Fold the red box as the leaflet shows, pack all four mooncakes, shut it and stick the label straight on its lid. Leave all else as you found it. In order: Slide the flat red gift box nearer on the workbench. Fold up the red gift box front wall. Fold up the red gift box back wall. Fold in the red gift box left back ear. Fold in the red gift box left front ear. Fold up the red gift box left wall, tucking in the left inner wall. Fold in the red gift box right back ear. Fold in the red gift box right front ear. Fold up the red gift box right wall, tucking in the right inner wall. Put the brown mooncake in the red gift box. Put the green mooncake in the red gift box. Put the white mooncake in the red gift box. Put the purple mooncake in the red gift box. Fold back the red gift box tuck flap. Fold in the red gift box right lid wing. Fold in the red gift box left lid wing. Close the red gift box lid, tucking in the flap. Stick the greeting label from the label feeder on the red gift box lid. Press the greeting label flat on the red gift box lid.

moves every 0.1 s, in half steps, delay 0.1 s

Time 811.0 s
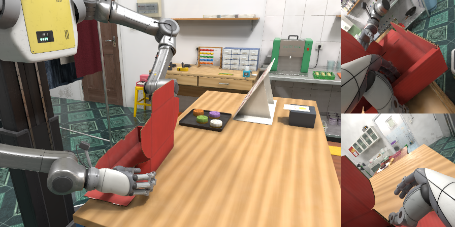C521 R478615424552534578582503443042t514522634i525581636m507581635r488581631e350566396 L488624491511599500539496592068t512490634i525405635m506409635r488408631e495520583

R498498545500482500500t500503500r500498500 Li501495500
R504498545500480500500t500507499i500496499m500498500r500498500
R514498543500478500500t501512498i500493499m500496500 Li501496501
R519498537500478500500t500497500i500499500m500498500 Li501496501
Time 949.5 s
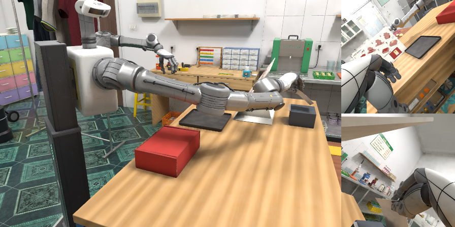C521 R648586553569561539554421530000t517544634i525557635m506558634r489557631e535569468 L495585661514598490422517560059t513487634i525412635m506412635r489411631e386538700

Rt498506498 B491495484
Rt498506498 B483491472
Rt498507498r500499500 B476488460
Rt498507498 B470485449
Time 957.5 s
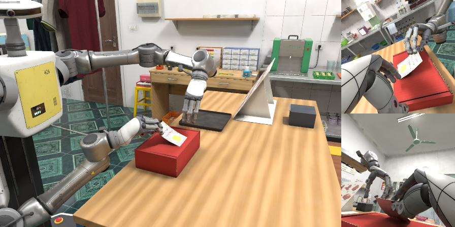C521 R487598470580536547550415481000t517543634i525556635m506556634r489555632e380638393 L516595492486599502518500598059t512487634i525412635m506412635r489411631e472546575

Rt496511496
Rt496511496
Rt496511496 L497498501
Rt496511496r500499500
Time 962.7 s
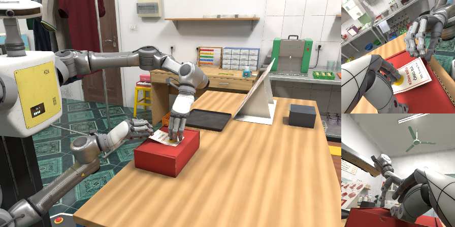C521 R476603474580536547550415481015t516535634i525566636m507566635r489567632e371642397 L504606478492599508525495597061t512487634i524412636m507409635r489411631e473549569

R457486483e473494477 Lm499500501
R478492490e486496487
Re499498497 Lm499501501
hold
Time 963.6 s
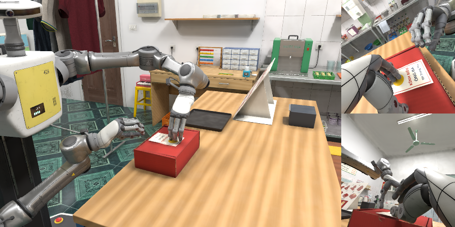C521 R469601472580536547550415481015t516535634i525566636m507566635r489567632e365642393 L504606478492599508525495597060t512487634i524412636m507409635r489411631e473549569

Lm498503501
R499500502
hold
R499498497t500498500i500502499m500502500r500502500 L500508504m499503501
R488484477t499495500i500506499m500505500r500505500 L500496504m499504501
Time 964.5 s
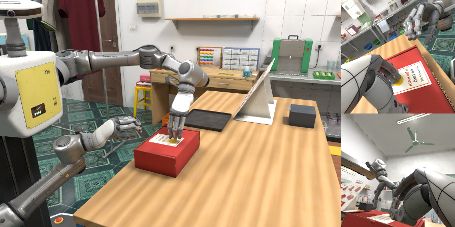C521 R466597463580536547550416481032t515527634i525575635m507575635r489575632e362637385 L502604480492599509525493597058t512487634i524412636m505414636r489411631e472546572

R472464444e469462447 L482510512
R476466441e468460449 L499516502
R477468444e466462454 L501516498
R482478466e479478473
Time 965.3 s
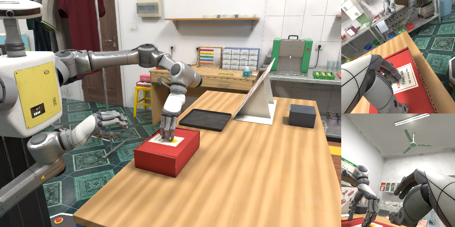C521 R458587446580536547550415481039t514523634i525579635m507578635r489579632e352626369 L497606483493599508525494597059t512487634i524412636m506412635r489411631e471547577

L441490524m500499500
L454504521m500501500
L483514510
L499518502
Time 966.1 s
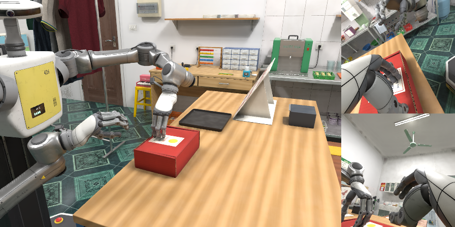C521 R458587446580536547550415481039t514523634i525579635m507578635r489579632e352626369 L489606486493599508525494597059t512487634i524412636m507412635r489411631e469545583

L505452513
L527444534498494499500
L550452555496490500500
L562460567494488499500
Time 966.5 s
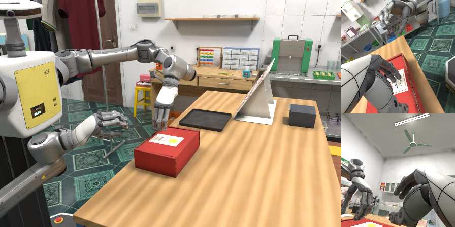C521 R458587446580536547550415481039t514523634i525579635m507578635r489579632e352626369 L491599489494599508523494597059t512487634i524412636m507411636r489411631e468542586

L564462568494488499500
L562460567494488499500
L558462563496488500500
L535476539498492499500
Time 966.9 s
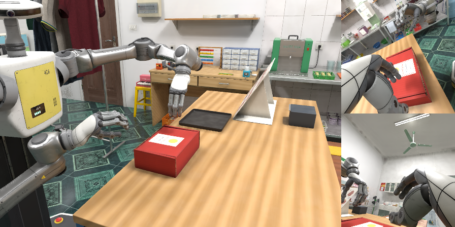C521 R459587447580536547550415481039t514523634i525579635m507578635r489579632e352626369 L505591503493600502515499599059t512487634i524412636m507411636r489411631e464541594

hold
hold
hold
L498498499
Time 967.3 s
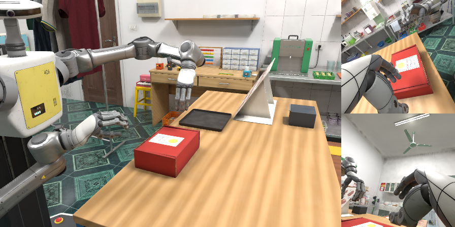C521 R458587447580536547550415481039t514523634i525579635m507578635r489579632e352626369 L510588508493600501511500599059t512487634i524412636m507411636r489411631e463540596

hold
hold
hold
hold
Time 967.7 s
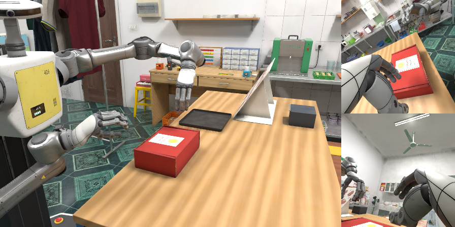C521 R458587447580536547550415481039t514523634i525579635m507578635r489579632e352626369 L510588508493600501511500599059t512487634i524412636m507411636r489411631e463540595

hold
hold
hold
hold
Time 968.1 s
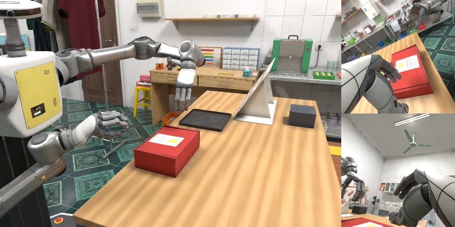C521 R458587447580536547550415481039t514523634i525579635m507578635r489579632e352626369 L510588508493600501511500599059t512487634i524412636m507411636r489411631e463540595

done
